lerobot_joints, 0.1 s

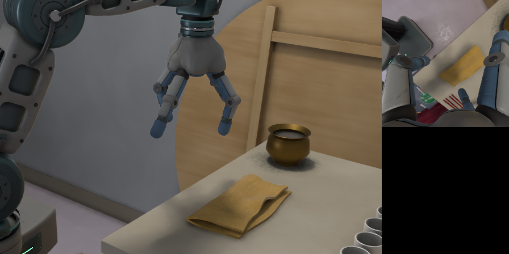R joints 6 -72 17 72 -27 91 89, 356 352 1049, 1 0 -100, 100 7 1, 100, tips 0 -59 157, 124 0 138, 0 59 157, -124 0 138. Torso joints 518. Camera 895 -444 1389, -53 77 -34, 82 58 3
{"j1.pos": 6.2, "j2.pos": -72.1, "j3.pos": 17.3, "j4.pos": 71.5, "j5.pos": -26.8, "j6.pos": 91.0, "j7.pos": 88.7, "grip.pos": 62, "thumb_x.pos": 0.0, "thumb_y.pos": -59.3, "thumb_z.pos": 157.3, "index_x.pos": 124.0, "index_y.pos": 0.0, "index_z.pos": 138.2, "middle_x.pos": 0.0, "middle_y.pos": 59.4, "middle_z.pos": 157.2, "ring_x.pos": -124.1, "ring_y.pos": 0.0, "ring_z.pos": 137.9, "t1.pos": 517.9}

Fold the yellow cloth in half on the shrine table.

{"j1.pos": 8.5, "j2.pos": -77.0, "j3.pos": 16.3, "j4.pos": 73.6, "j5.pos": -26.4, "j6.pos": 90.2, "j7.pos": 91.0, "grip.pos": 63, "thumb_x.pos": 0.0, "thumb_y.pos": -59.9, "thumb_z.pos": 157.2, "index_x.pos": 123.9, "index_y.pos": 0.0, "index_z.pos": 137.5, "middle_x.pos": 0.0, "middle_y.pos": 60.2, "middle_z.pos": 157.2, "ring_x.pos": -123.9, "ring_y.pos": 0.0, "ring_z.pos": 138.0, "t1.pos": 517.9}
